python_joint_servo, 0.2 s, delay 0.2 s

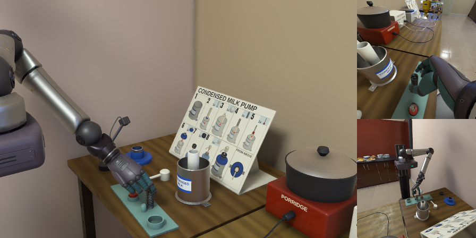R joints -71 87 -42 116 132 -3 31, 455 18 83, 57 -1 -82, -2 -100 0, 26, tips 15 18 124, 15 75 126, 6 44 74, -10 40 66, -21 40 59. Torso joints 855. Base. Camera -54 -857 644, 55 77 -33, 81 -58 0
arm.servo_j([-1.245, 1.519, -0.728, 2.021, 2.302, -0.055, 0.538])
arm.gripper.move(0.026)
arm.move_thumb(0.015, 0.018, 0.124)
arm.move_index(0.015, 0.075, 0.126)
arm.move_middle(0.006, 0.044, 0.074)
arm.move_ring(-0.010, 0.040, 0.066)
arm.move_little(-0.021, 0.040, 0.059)
torso.move(0.855)
base.move(0.000, 0.000, 0.000)

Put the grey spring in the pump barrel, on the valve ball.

arm.gripper.move(0.014)
arm.move_thumb(0.015, 0.026, 0.124)
arm.move_index(0.015, 0.065, 0.126)
